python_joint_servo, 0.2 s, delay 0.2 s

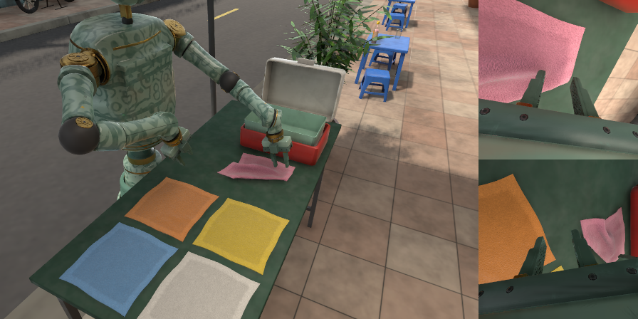R joints 85 50 -111 132 -130 56 -99, 320 -102 146, 4 44 -90, 14 89 44, 40. L joints 60 11 -59 52 64 -85 -29, 623 138 57, 28 1 -96, 96 1 28, 40. Torso joints 373. Base. Camera 912 -913 854, -34 74 -59, 90 43 2
right.servo_j([1.491, 0.874, -1.933, 2.304, -2.272, 0.978, -1.731])
right.gripper.move(0.040)
left.servo_j([1.041, 0.191, -1.034, 0.914, 1.117, -1.475, -0.515])
left.gripper.move(0.040)
torso.move(0.373)
base.move(0.000, 0.000, 0.000)

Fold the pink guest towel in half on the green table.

right.servo_j([1.462, 0.740, -1.873, 2.269, -2.421, 1.163, -1.394])
left.servo_j([1.077, 0.211, -0.995, 0.988, 1.231, -1.663, -0.446])
